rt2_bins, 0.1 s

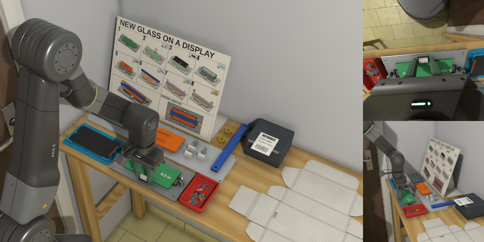R 336 -268 27, 0 1 -100, 54 84 1, 33. Camera -493 -339 1051, 72 -3 -69, -2 -100 2

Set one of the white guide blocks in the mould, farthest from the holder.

0 128 128 132 128 128 128 167
